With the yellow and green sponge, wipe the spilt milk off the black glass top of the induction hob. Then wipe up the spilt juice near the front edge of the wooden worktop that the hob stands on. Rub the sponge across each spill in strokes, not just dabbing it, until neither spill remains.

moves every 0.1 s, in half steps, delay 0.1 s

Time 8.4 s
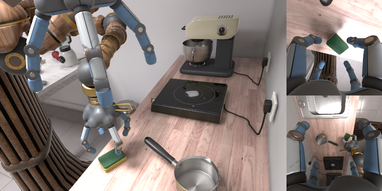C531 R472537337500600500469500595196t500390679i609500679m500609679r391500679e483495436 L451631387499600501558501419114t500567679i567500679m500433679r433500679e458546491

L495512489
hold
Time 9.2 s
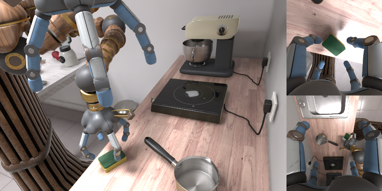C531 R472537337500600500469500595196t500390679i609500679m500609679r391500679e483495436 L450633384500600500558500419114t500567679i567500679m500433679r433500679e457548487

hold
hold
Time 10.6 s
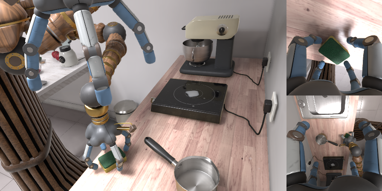C531 R471536337500600500469500595196t500390679i609500679m500609679r391500679e483494436 L449648385500600500558500419114t500567679i567500679m500433679r433500679e456556487

hold
hold
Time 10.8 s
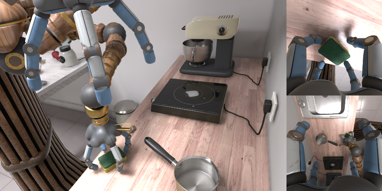C531 R471536337500600500469500595196t500390679i609500679m500609679r391500679e483494436 L449649385500600500558500419114t500567679i567500679m500433679r433500679e456556487

Lt500498500i498500500m500502500r502500500
Lt500485502i488500500m500509502r512500500
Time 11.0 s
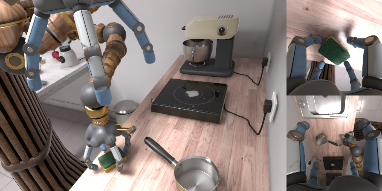C531 R471536337500600500469500595196t500390679i609500679m500609679r391500679e483494436 L449649385500600500558500419114t500567679i567500679m500433679r433500679e456556487

Lt500489504m500507503
Lt500488503i488500500m500507502r512500500
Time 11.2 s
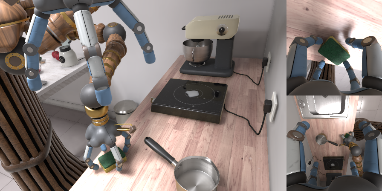C531 R471536337500600500469500595196t500390679i609500679m500609679r391500679e483494436 L449649385500600500558500419107t500563679i564500679m500436680r436500679e456556487

Lt500484501i488500500m500508502r512500500
Lt500481499i489500500m500510501r511500500
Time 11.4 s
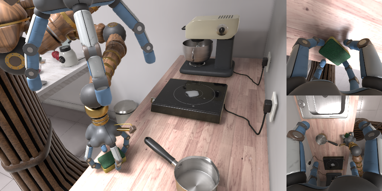C531 R471536337500600500469500595196t500390679i609500679m500609679r391500679e483494436 L449649385500600500558500419092t500553682i555500679m500441682r445500679e456556487

Lt500480497i491500499m500511500
L499500502t500484497m500512499r507500499
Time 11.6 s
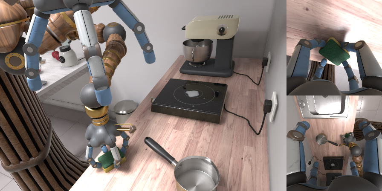C531 R471536337500600500469500595196t500390679i609500679m500609679r391500679e483494436 L449649385500600500558500419078t500543682i551500680m500446683r449500680e456556487

Lt500489497m500512499
Lm500512499
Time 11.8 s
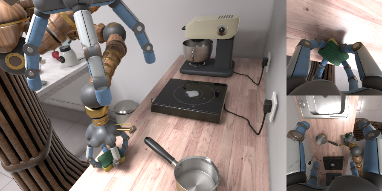C531 R471536337500600500469500595196t500390679i609500679m500609679r391500679e483494436 L449649385500600500558500419058t500532681i550499680m500454682r450499680e456556487

Lm500512498
Lm500513497
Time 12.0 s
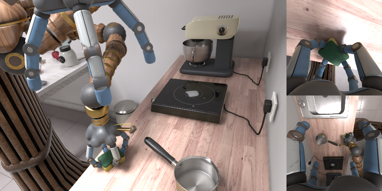C531 R471536337500600500469500595196t500390679i609500679m500609679r391500679e483494436 L449649385500600500558500419052t500531680i549499680m500459682r451499680e456556487

Lm500513497
hold
